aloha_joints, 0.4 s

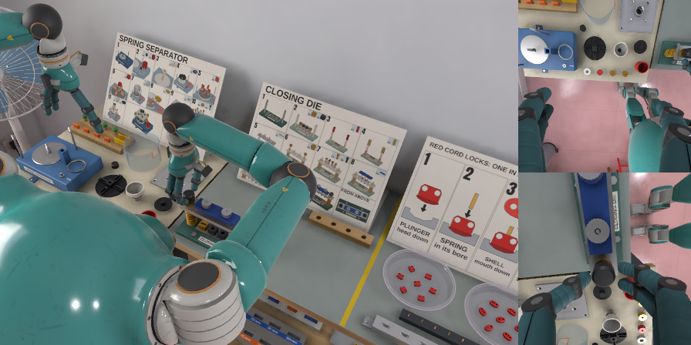R joints 90 21 -66 94 -98 97 94, 384 69 937, 0 0 -100, -100 6 0, 33, tips 0 -26 146, 12 25 147, -12 24 146. L joints 95 101 -56 126 -61 100 -38, 309 320 1128, 0 0 -100, 0 -100 0, 126, tips 0 75 145, 12 -74 147, -12 -74 147. Torso joints 476. Base. Camera -233 -458 1794, 63 33 -70, 49 -87 3
[1.666, 1.769, -0.981, 2.203, -1.057, 1.754, -0.660, 1.00, 0.000, 0.075, 0.145, 0.012, -0.074, 0.147, -0.012, -0.074, 0.147, 1.579, 0.364, -1.160, 1.645, -1.709, 1.685, 1.635, 0.26, 0.000, -0.026, 0.146, 0.012, 0.025, 0.147, -0.012, 0.024, 0.146, 0.476, 0.000, 0.000, 0.000]

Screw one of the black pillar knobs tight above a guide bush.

[1.667, 1.770, -0.981, 2.203, -1.057, 1.754, -0.661, 1.00, 0.000, 0.075, 0.145, 0.012, -0.074, 0.147, -0.012, -0.074, 0.147, 1.615, 0.375, -1.203, 1.643, -1.678, 1.647, 0.678, 0.27, 0.000, -0.026, 0.146, 0.012, 0.024, 0.146, -0.012, 0.024, 0.146, 0.476, 0.000, 0.000, 0.000]
